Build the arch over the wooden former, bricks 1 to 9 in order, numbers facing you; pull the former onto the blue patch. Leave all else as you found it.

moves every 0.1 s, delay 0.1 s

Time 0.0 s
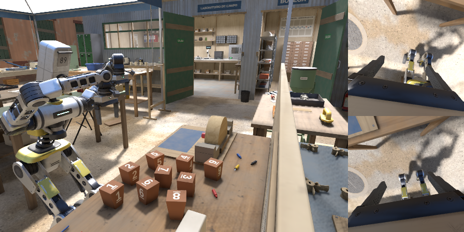C518 R418586505500600500456500410110e361544463 L420571572500600500456500410110e392534636

hold
R500499500 L500499500
R500495500e500495500 L500495500e500495500
R500489500e500489500 L500489500e500489500
R500484500e500484500 L500485500e500484500
R500481500e500481500 L500481500e500481500
R500477500e500479501 L500477500e500478499
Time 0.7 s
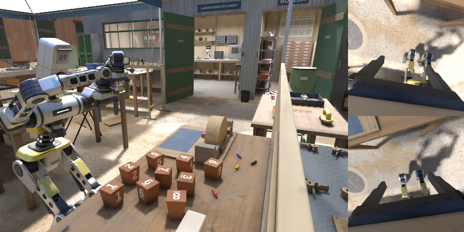C518 R418581505500600500456500410110e361538463 L420565572500600500456500410110e392527636

R500474500e500478501 L500474500e499477499
R500475500e500478501 L500475500e499478499
R500479500e500479501 L500478500e500479500
R500480500e500479500 L500480500e500480500
R500481500e500480500 L500481500e500480500
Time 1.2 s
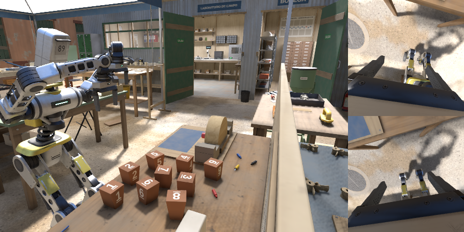C518 R418568505500600500456500410110e361526463 L420552572500600500456500410110e392515635

R500482500e500481499 L500482500e500481501
R500481500e500480500 L500481500e500480500
R500480500e500480500 L500480500e500480500
R500479500e500480500 L500479500e500480500
R500480500e500480500 L500480500e500480500
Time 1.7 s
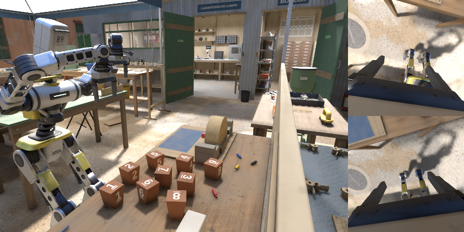C518 R418557505500600500456500410110e361515463 L420541572500600500456500410110e392505635

R500480500e500480500 L500480500e500480500
R500481500e500480500 L500481500e500480500
R500481500e500480500 L500480500e500480500
R500480500e500480500 L500480500e500480500
R500480500e500480500 L500481500e500480500
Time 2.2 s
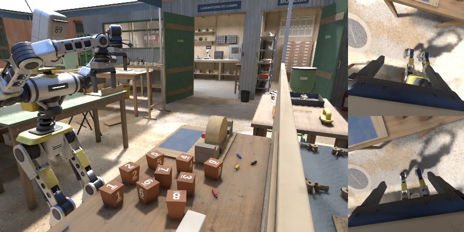C518 R418546505500600500456500410110e361504463 L420530572500600500456500410110e392494635

R500480500e500480500 L500480500e500480500
R500481500e500480500 L500480500e500480500
R500480500e500480500 L500480500e501480500
R500480500e500480500 L500480500e501480500
R500481500e500481499 L500482500e500480501
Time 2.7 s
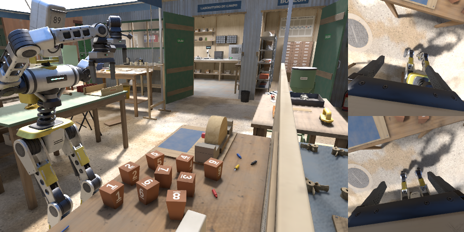C518 R418535505500600500456500410110e361493463 L420520571500600500456500410110e392483635

R500485500e500482498 L500486500e501481502
R500491500e500486498 L500490500e501487502
R500496500 Le501494501
hold
hold
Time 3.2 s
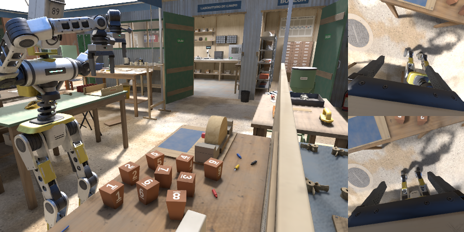C518 R418530505500600500456500410110e361487463 L420514571500600500456500410110e392477636

R500499500
hold
L500499500
B504500501
B514500504
B526500508
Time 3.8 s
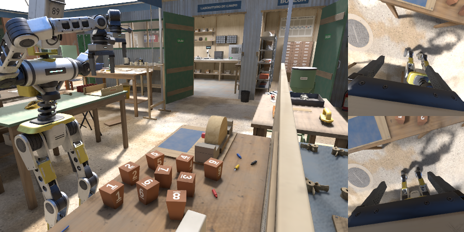C518 R420529505500600500456500410110e364487462 L421514571500600500457500410110e394477635

B537500512
B546501515
B554501517
B560501519
B564501521
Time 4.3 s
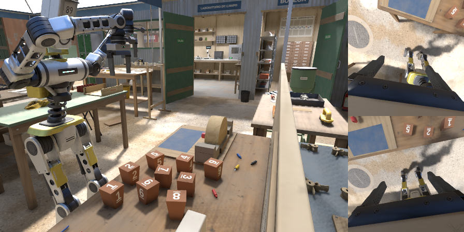C518 R446530500500600500462500408110e392487454 L444514566500600500462500408110e412477628

L501500500 B566501521
B566501521
B563502520
B558502519
B551501516
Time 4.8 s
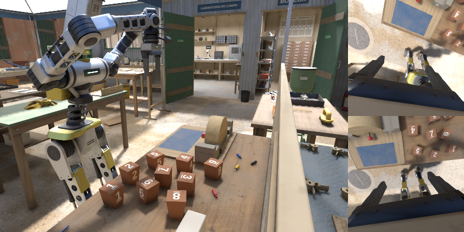C518 R482530496500600500469500405110e431487446 L475514561500600500469500405110e438477621

B543500514
B534500511
B524500508
B512500504
B503500499
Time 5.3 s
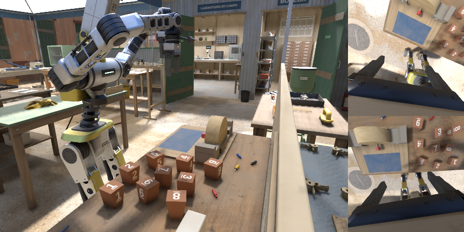C518 R499530495500600500473500404110e450487443 L490514560499600500473500404110e450477618

B499500492
B499500485
B500500479
R501500499 L501500499 B500500472
R500500499 L500500499 B500500465
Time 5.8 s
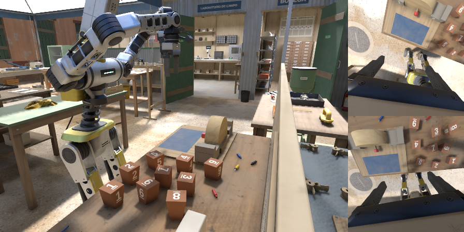C518 R497530488500600500467500406110e445487440 L491514554500600500467500406110e456477615

B500500458
B501500452
B501500447
B500500442
B500500436
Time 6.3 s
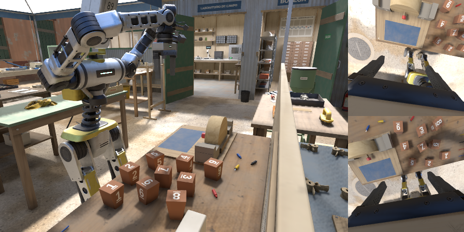C518 R489530470500600500450500414110e429487432 L495514536500600500450500414110e472477602

R499499499 B500500432
L500500499 B500500428
B500500424
B500500421
B500500419
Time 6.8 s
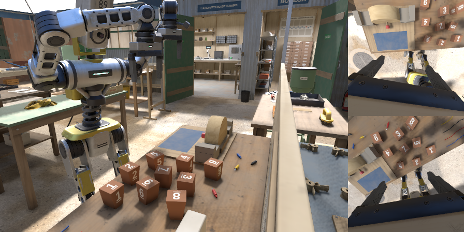C518 R470530446500600500428500431110e402487426 L495514507500600500428500431110e491477577

B500500418
B500500417
B500500416
B500500416
B500500416
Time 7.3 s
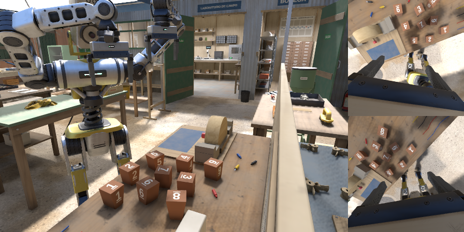C518 R443530426500600500410500457110e372487428 L486514477500600500410500457110e504477545

B500500418
B500500420
L500500500 B500500422
B500500425
B500500429
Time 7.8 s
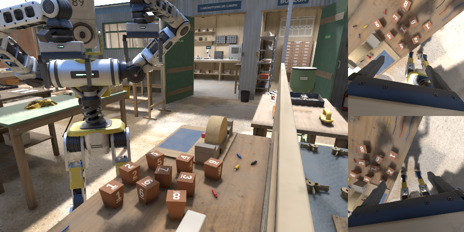C518 R412530416500600500401500486110e345487440 L468514452500600500401500486110e505477511

B500500433
B500500438
B500500443
B500500449
B500500454
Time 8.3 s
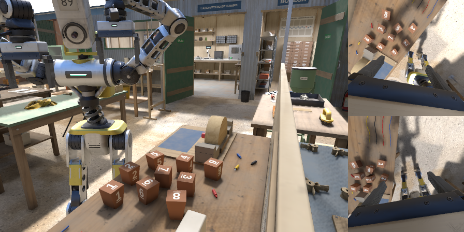C518 R388530415500600500400500509110e328487453 L450514437500600500400500508110e500477486

R501500501 B500500460
B500500467
R501500500 L501500500 B500500474
B500500481
L501500501 B500500488
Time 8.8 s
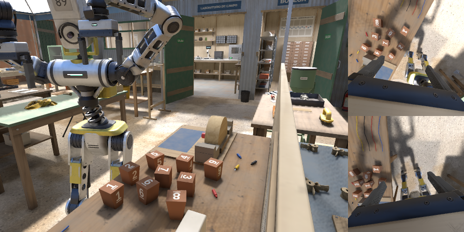C518 R375530417500600500402500520110e320487462 L440514431500600500402500520110e495477474

R501500500
hold
hold
hold
hold
L501500500500498500500
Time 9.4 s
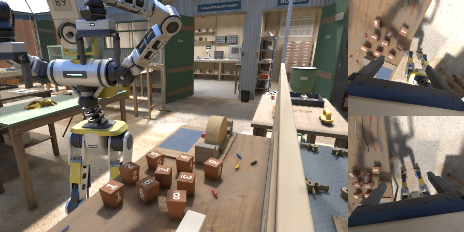C518 R375530417500600500402500521110e320487462 L439514431500600500402500521110e495477474

L503501501500496500500
L508505502501489500500
L513509503502481500500
L517513504502474500500
L519516504502470500497
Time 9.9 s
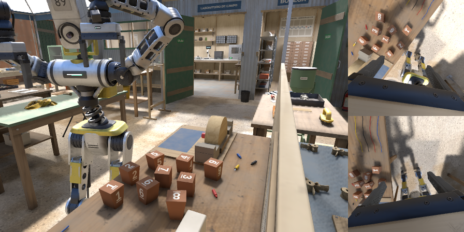C518 R375530417500600500402500521110e320487462 L445518433499600502400500494110e499479477

L520517504502469500500
L520517504502468500497
L520517504502468501500
L520517504502468501500
L520517503502468501500
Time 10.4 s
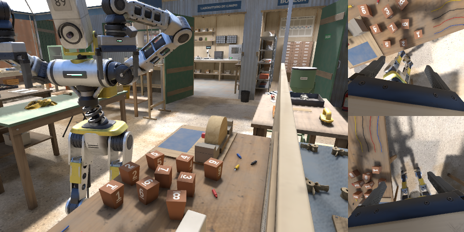C518 R375530417500600500402500521110e320487462 L456527435496600505421500438106e507487483

L520518503502468501500
L520518503501468502500
L520517503501468502497
L520517503501468502500e513525513
L519517502501468501500e507510522
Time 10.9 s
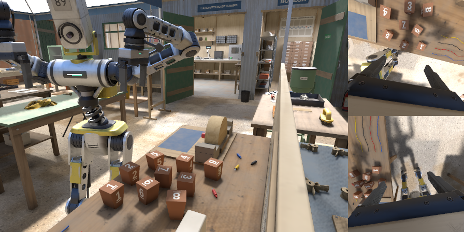C518 R375529417500600500402500521110e320487462 L467537436489599503471500404103e516501489

L519518502500469501500e503502528
L521518502500468502497e500498531
L521518503500468502500
L521517502500468502500
L521517502499468502500
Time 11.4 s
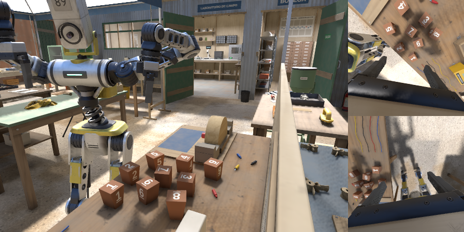C518 R375530417500600500402500521110e320487462 L477546437486599495530500405100e516500505

L521518502499469502500
L521518502499469502500
L521517501499468501497
L521517501499468501500
L521518502498468501500
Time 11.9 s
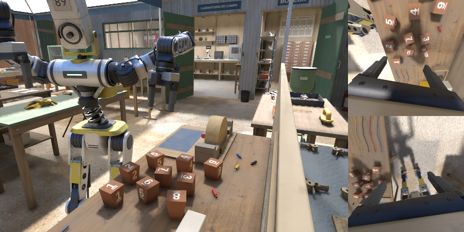C518 R375530417500600500402500521110e320487462 L489556438488598485579500439097e511495516

L521518502498468501500
L521517502498469501497
L521517502498469500500
L522518503498468500500e493491503
L522518503497468500500e495492501
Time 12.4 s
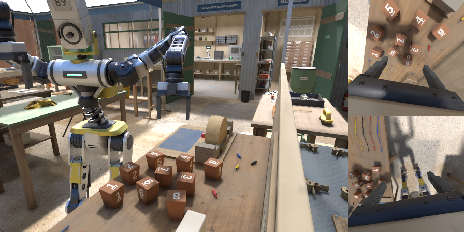C518 R375530417500600500402500521110e320487462 L501566439498597477600500494094e507490520

L521517503497468499500e495490497
L521517504498468499500
L521518504498468499497
L521518504498468499500
L521517505498468499500
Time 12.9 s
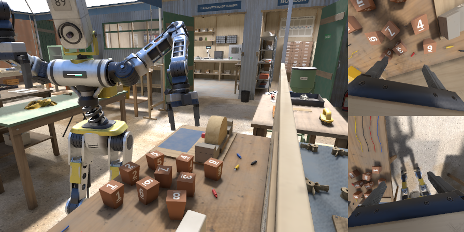C518 R375530417500600500402500521110e320487462 L512576441514596477586500552091e504484515

L521517506498468498500
L520518506498467498500
L519518507499467498500
L519517507499468498497
L519517507499468498500
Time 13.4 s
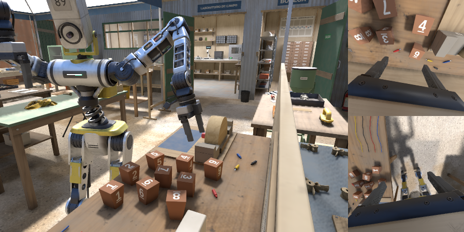C518 R375530417500600500402500521110e320487462 L523585445529595487541500591087e506483504

L519518508499467498500
L518518508499467497500
L517518509500468497497
L516517509500468498500
L516517509500468498500
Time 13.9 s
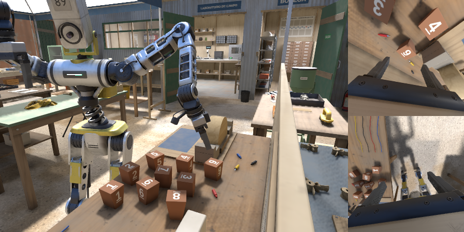C518 R375530417500600500402500521110e320487462 L533595450535594507482500598085e511491495

L515518510501468498500
L514518510501469498500
L513517509501470498500
L512515508501472498497
L510512507501477498500
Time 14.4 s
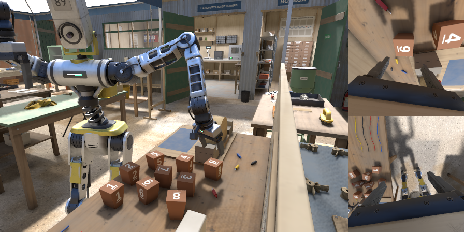C518 R375530417500600500402500521110e320487462 L540604455528592527431500572082e516501488

L507509505501483499500
L504506503501489500500
L502503501501494500500
L501501500
hold
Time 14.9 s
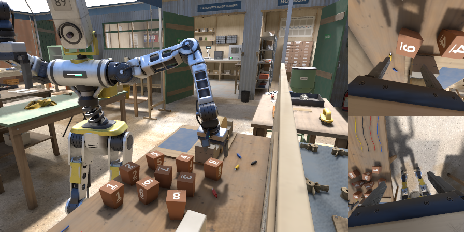C518 R375530417500600500402500521110e320487462 L543607456523591534418500558082e517505486

hold
L499504497
L498509493499501500500
L497516489499502500500
L496523487500503500500
L497528489
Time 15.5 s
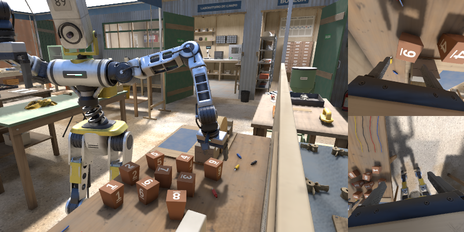C518 R375530417500600500402500521110e320487462 L542612453524592532420500559082e518512484

L498530494
L499527498
L499522499
L500514499
L500507500499500500460
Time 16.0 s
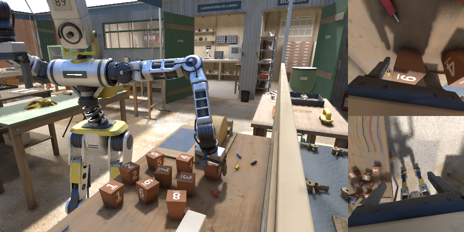C518 R375530417500600500402500521110e320487462 L541626450524591533420500560082e519524481

L500502500500500500460
L500500500500500499460
L501500500500500499490
L501499500500500500490
L501494500500501500490
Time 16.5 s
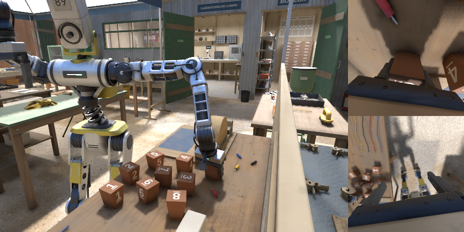C518 R375530417500600500402500521110e320487462 L541627450525591532420500560058e519524481

L500487500499502500500
L500479499498506502500
L499473498496512504500
L499473498494519506500e496466514
L499477499492524509500
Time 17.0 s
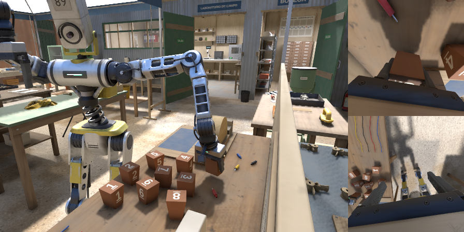C518 R375530417500600500402500521110e320487462 L541618450525594525429500571058e518511485

L499480499492527511500
L498480500494528511500
L497481502495528512500
L497481504496528512500
L498481506497528513500
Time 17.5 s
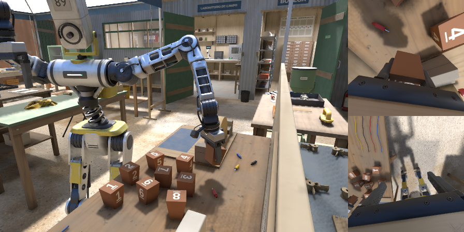C518 R375530417500600500402500521110e320487462 L540608450511599503472500596058e516500496

L497482509499528513500
L497484511501528513500
L497485513502529513500
L497487516503529513500e503510511
L498489519504528513500
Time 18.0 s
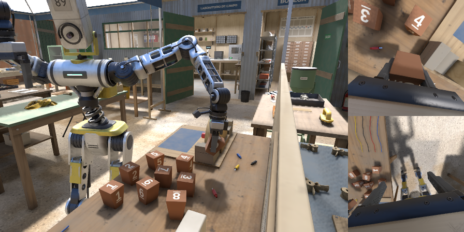C518 R375530417500600500402500521110e320487462 L538599456487599503524500597058e517503505

L498492521505528512500
L498494521506528511500
L499496522508528510500
L500498523510528510500
L501499524510528509500
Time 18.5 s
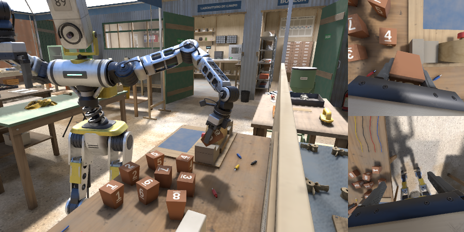C518 R375530417500600500402500521110e320487462 L537596467473593526570500572058e518507502

L502500524511528507500
L502501523512528506500
L502502522512528505500
L504503522512528504500e501503493
L505504521513527503500e501504494
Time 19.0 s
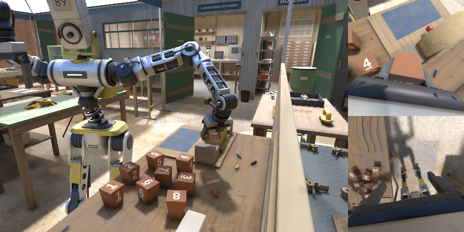C518 R375530417500600500402500521110e320487462 L539597480485580557596500527058e519508497

L505505520513527501500e501503493
L505505520513527499500e500501493
L505504518512526499500
L505504515511523498500
L504503511509518497500
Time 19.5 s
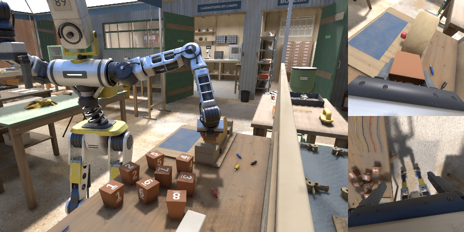C518 R375530417500600500402500521110e320487462 L541600491518564575597500476058e519509493

L502503508507514498500
L501501505504509499500
L501500503502505499500
hold
hold
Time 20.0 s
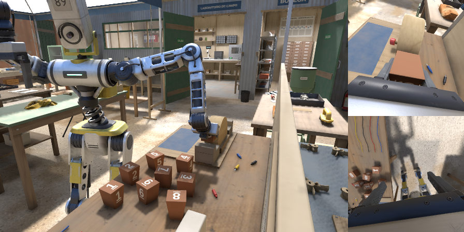C518 R375530417500600500402500521110e320487462 L543601494535556575591500458058e519510492

hold
L500502502
L501506505
L502510506500501499500
L501513506
L501516503
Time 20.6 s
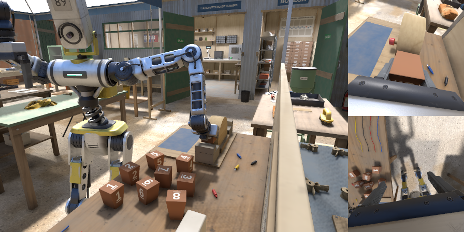C518 R375530417500600500402500521110e320487462 L543605496536556575590499457058e519512490

L500516501
L500513500
L500509500
L500505500
L500503501500500500524
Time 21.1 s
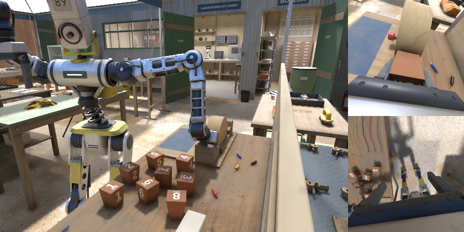C518 R375530417500600500402500521110e320487462 L543612497536556575590499457058e520517488

hold
hold
hold
L499499499
L498495497
